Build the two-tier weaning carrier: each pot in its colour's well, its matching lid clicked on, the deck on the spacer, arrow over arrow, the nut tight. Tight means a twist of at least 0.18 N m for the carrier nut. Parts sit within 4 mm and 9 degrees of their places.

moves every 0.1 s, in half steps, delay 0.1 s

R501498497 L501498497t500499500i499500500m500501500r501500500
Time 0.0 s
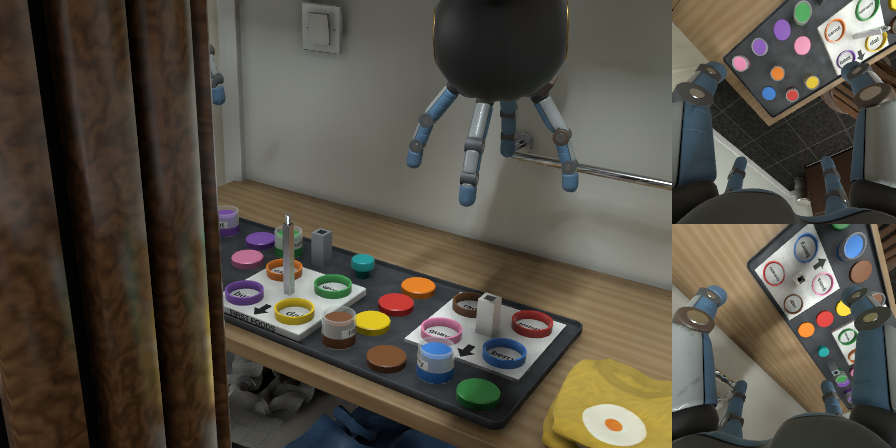C523 R555590510500600500410500543195t500390679i609500679m500609679r391500679e532527408 L434570545500600500590500457196t500610679i610500679m500390679r390500679e411532448

R501506497t500506500i494500500m500494500r506500500 L501504497t500494500i494500500m500506500r506500500
R500516496t500512500i489500500m500489500r511500500 L501516497t500488500i488500500m500512500r512500500
R499524482t500511500i489500500m500489500r511500500 L501532497t500489500i488500500m500512500r512500500
R500528463t500509500i489500500m500489500r511500500 L501548497t500491500i489500500m500511500r511500500
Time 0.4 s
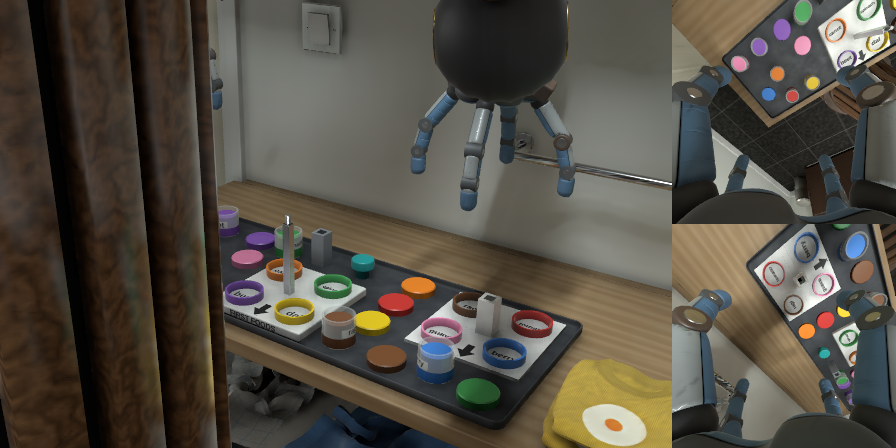C523 R555595508500600500410500543176t500402679i598500679m500598679r402500679e532527407 L434576545500600499590500457175t500598679i597500679m500403679r403500679e411532447

R502526446t500506500i489500500m500489500r511500500 L507562496t500494500i489500500m500511500r511500500
R500522436t500505500i489500500m500489500r511500500 L516572496t500495500i489500500m500511500r511500500
R500518440t500505500i489500500m500489500r511500500 L530574497t500495500i489500500m500511500r511500500
R502514455t500507500i489500500m500489500r511500500 L545570498t500493500i489500500m500511500r511500500
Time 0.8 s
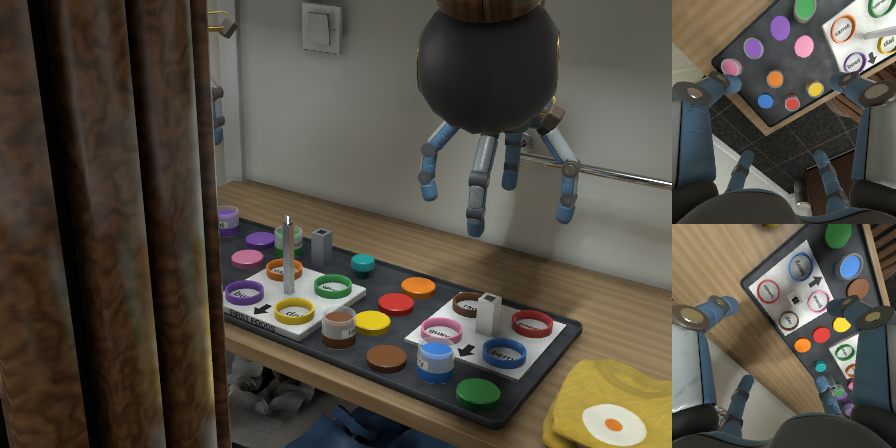C523 R555599496500600500410500543158t500409679i586500679m500586679r414500679e527531395 L437590545500600499591500458158t500591679i586500679m500414679r414500679e412532445

R503508473t500508500i489500500m500489500r511500500 L551562501t500492500i489500500m500511500r511500500
Rt500508500i489500500m500489500r511500500 L551554501t500491500i488500500m500512500r512500500
Rt500508500i489500500m500489500r511500500 L544542500t500491500i488500500m500512500r512500500
Rt500509500i489500500m500489500r511500500 L531530498t500491500i488500500m500512500r512500500
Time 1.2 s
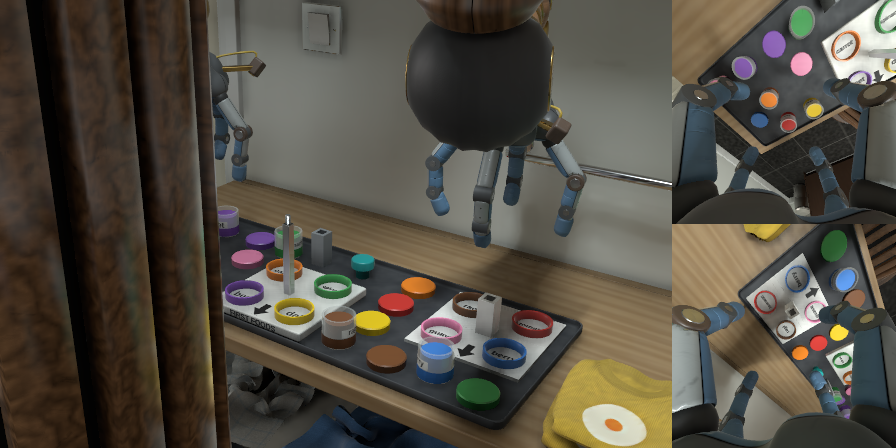C523 R556600493500600500410500543132t500420679i571500679m500571679r429500679e526532393 L449604545499600499591500457130t500579679i570500679m500430679r430500679e414532447

R498498497t500509500i488500500m500488500r512500500 L519516496t500491500i488500500m500512500r512500500
Rt500509500i488500500m500488500r512500500 Lt500491500i488500500m500512500r512500500
Rt500509500i488500500m500488500r512500500 Lt500490500i488500500m500512500r512500500
Rt500511500i487500500m500487500r513500500 Lt500488500i488500500m500512500r512500500
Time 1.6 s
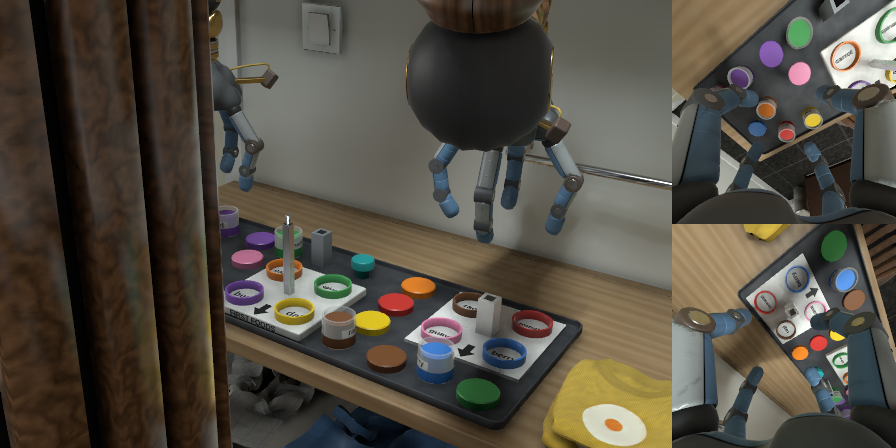C523 R555600493500600500410500543109t500430679i559500679m500559679r441500679e526532393 L450605545500600500590500457107t500569679i558500679m500442679r442500679e414532447

Rt500512500i487500500m500487500r513500500 Lt500488500i487500500m500513500r513500500
Rt500512500i487500500m500487500r513500500 Lt500488500i487500500m500513500r513500500
Rt500513500i494500500m500494500r506500500 Lt500487500i494500500m500506500r506500500
Rt500513499i494500499m500494499r506500499 Lt500487500i495500500m500505500r505500500
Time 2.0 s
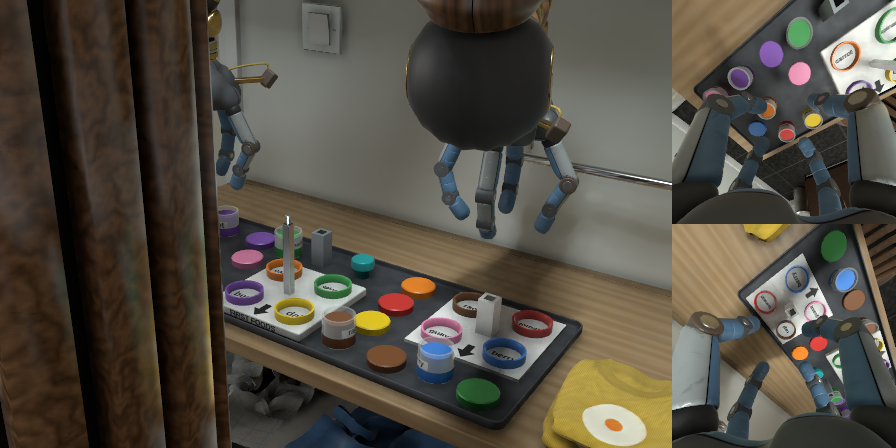C523 R556600493500600500410500543080t500445679i545500679m500545679r455500679e526532393 L450605545500600500590500457078t500553679i544500679m500456679r456500679e414532447

Rt500513500 Li499500500m500501500r501500500
Rt500503499i492500498m500492498r508500498 Lt500494497i488500496m500512496r512500496
Rt500509496i482500494m500482494r518500494 Lt500497500i499500500m500501500r501500500
Rt500501500i500500501m500500501r500500501 Lt500496499i495500498m500505498r505500498
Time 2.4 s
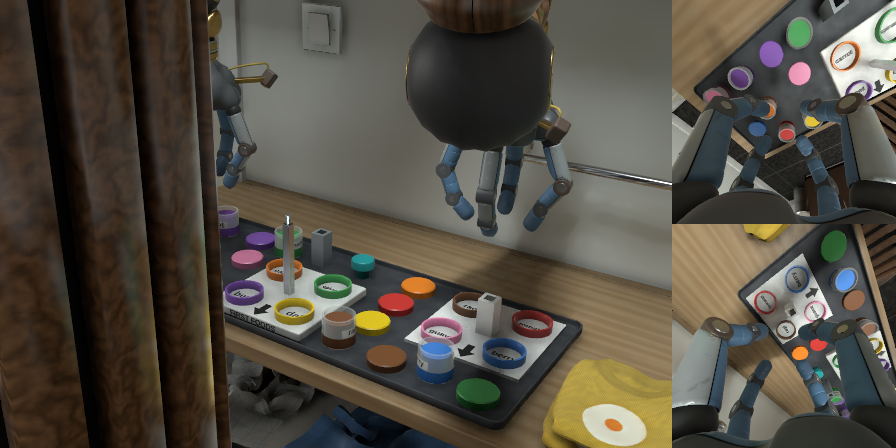C523 R556600493500600500410500543061t500456678i536500677m500536677r464500677e526532393 L450605545500600500590500457061t500543678i537500677m500463677r463500677e414532447

Rt500508498i495500498m500495498r505500498 Lt500491498i491500497m500509497r509500497 B500501499
Rt500500502i509500503m500509503r491500503 Lt500501501i502500501m500498501r498500501 B501509496
Lt500502501i506500502m500494502r494500502 B503522489
B505535483
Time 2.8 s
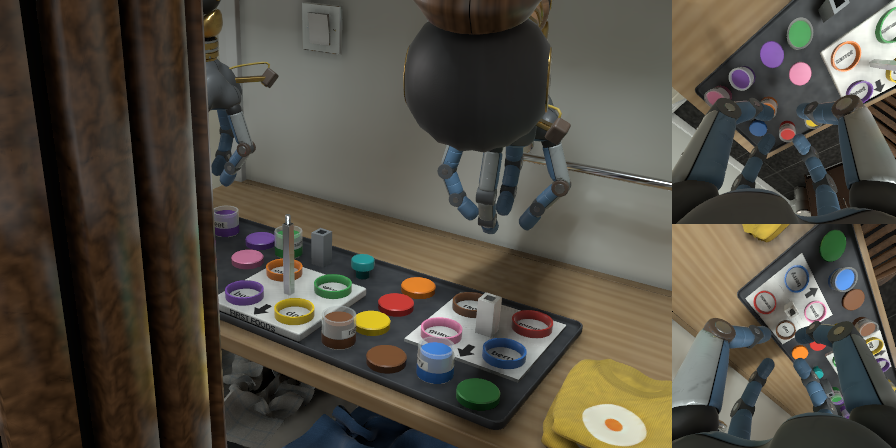C523 R555600493499600500410499544059t500460678i538500678m500538678r462500678e522532394 L451605547499600500590501456059t500541678i537500678m500463678r463500678e412532450

B506544479
B506547478
L496498500 B505544480
B504535484
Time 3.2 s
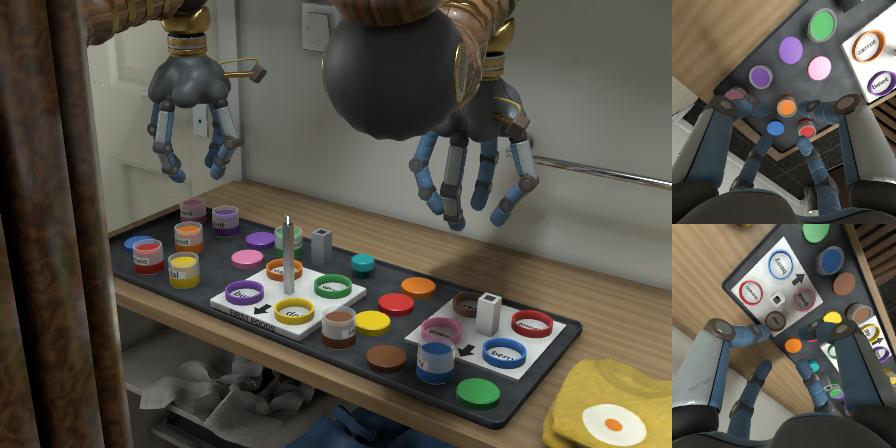C523 R543600499500600499413500550062t500459679i541500679m500541679r459500679e507532401 L443605559500600500587500450063t500542679i541500679m500459679r459500679e400532463

B503522489
hold
hold
hold
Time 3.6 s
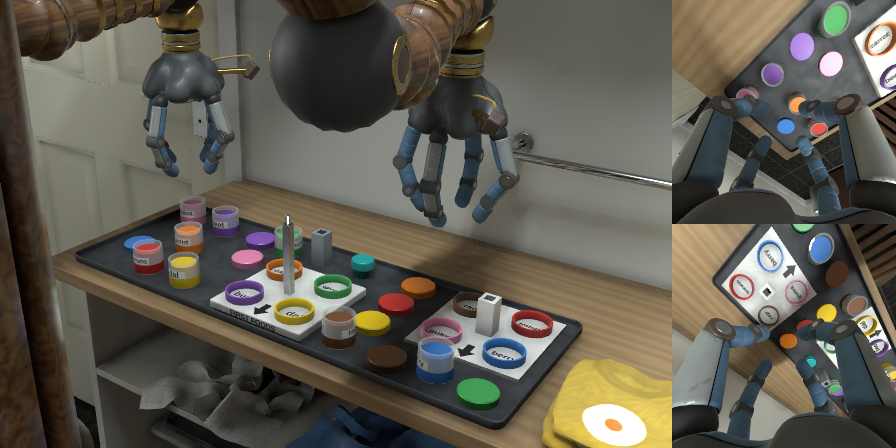C523 R542600499500600500414500551062t500459679i541500679m500541679r459500679e502532402 L443605561500600500586500449064t500542679i541500679m500459679r459500679e397532467

hold
hold
hold
hold
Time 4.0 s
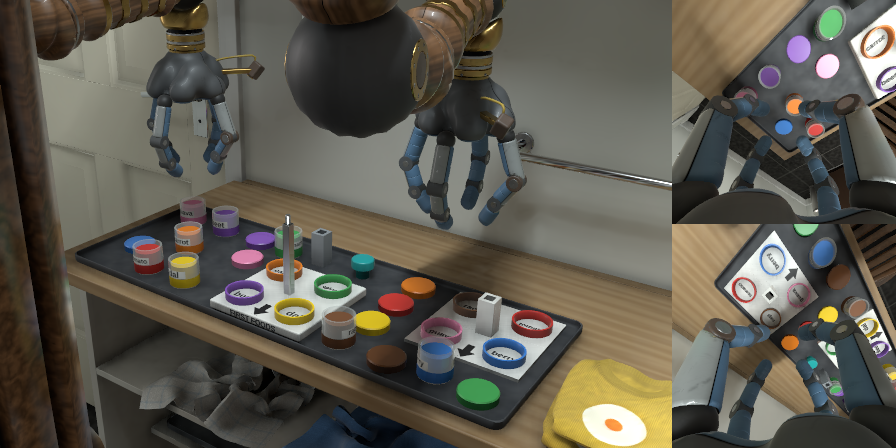C523 R542600499500600500414500551062t500459679i541500679m500541679r459500679e503532402 L443605561500600500586500449064t500542679i541500679m500459679r459500679e397532467

hold
hold
hold
R504502485 L513502494500504500500
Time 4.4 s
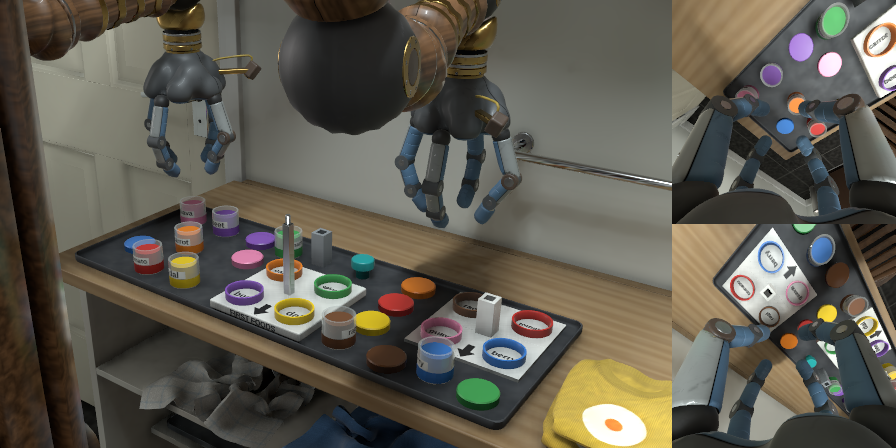C523 R542600499500600500414500551062t500459679i541500679m500541679r459500679e502532402 L442605561500600500586500449064t500542679i541500679m500459679r459500679e397532467

R503506473 L523508491500510500500
R504512458 L538516488500516500500
R508516443 L553522482500522500500
R511524426 L570526478502528499500
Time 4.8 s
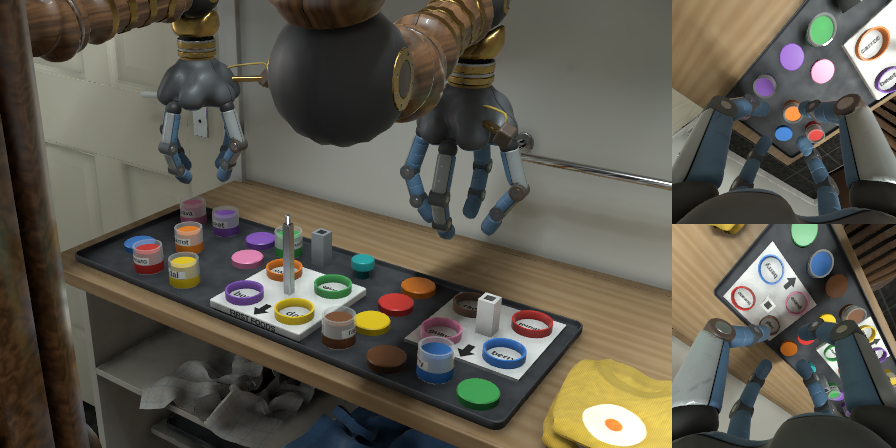C523 R544603489500600500414500551062t500459679i541500679m500541679r459500679e499534396 L453609558500600499577500436064t500542679i541500679m500459679r459500679e399531469

R513526415 L579530473502530499500
R515528411 L582532471500532500500
R515528414 L584532473502534499500
R512524423 L582534474502534499500
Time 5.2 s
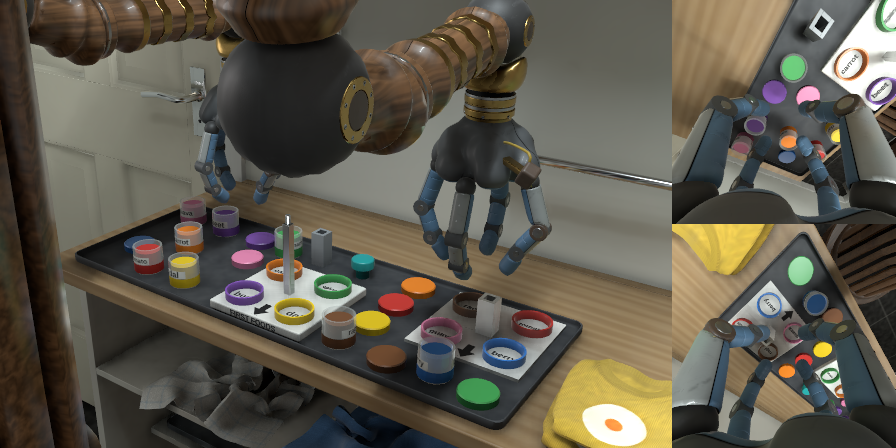C523 R547609472500600500414500551062t500459679i541500679m500541679r459500679e490535384 L469616553499600500561500421064t500542679i541500679m500459679r459500679e406529473

R508520435 L577534477500532497500
R508514453 L556528482500524497500
R504510470 L532520487500516497500
R501502484 L515510494
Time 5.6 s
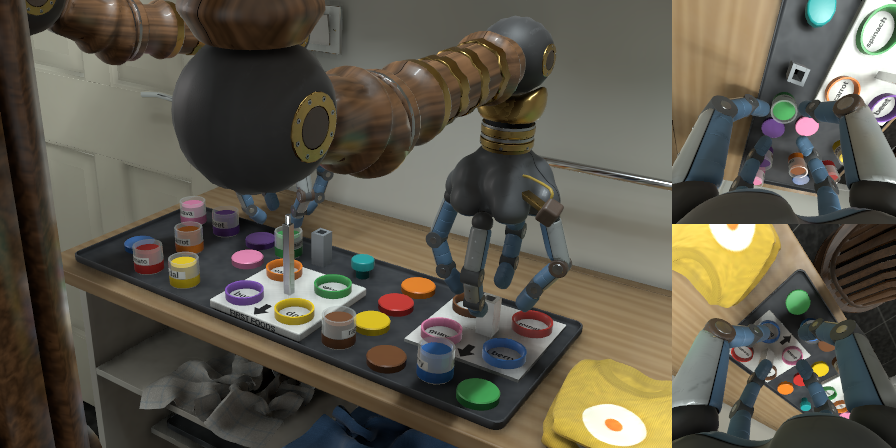C523 R549613461500600500414500551062t500459679i541500679m500541679r459500679e485535378 L483623549499600500544500410064t500542679i541500679m500459679r459500679e412526477

hold
R498498497
L496500498500500500500
hold
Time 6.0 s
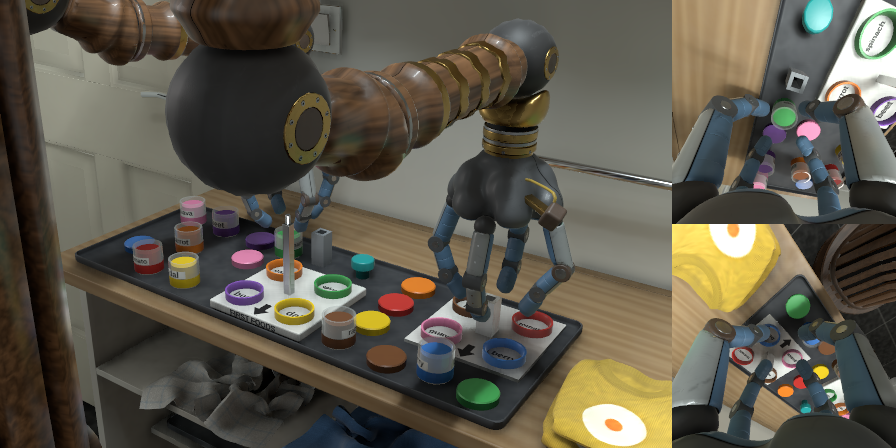C523 R549613460500600500414500551062t500459679i541500679m500541679r459500679e485535378 L483624549500600500544500410064t500542679i541500679m500459679r459500679e412526477

L499498498
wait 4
R496498498 L496498498
R494498499 L494498499
hold
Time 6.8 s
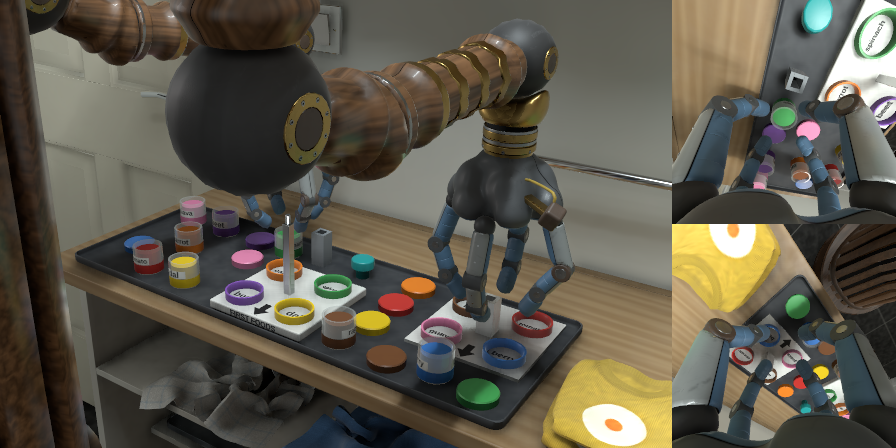C523 R549613460500600500414500551062t500459679i541500679m500541679r459500679e485535378 L483624549500600500544500410064t500542679i541500679m500459679r459500679e412526477

hold
R499498498
hold
L499504498500504500500
L500516497500510500500
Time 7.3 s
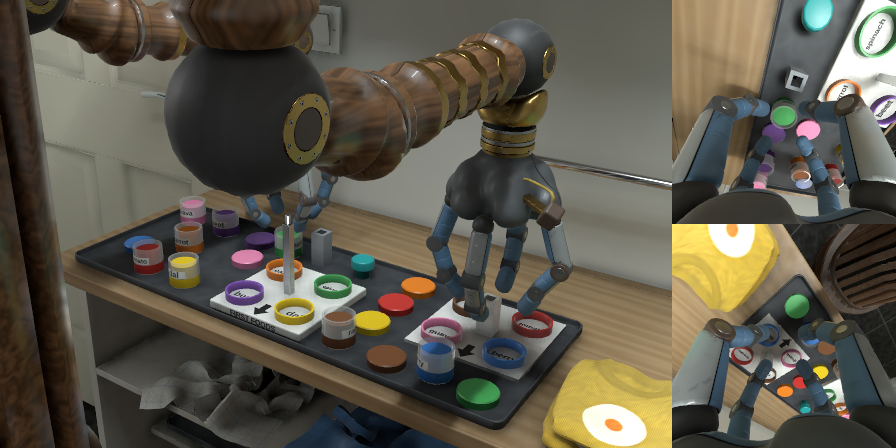C523 R549613460500600500414500551062t500459679i541500679m500541679r459500679e485535378 L483624550500600500543500410064t500542679i541500679m500459679r459500679e412526477

L500526497500510500500
L500532497
L499528498
L497518500
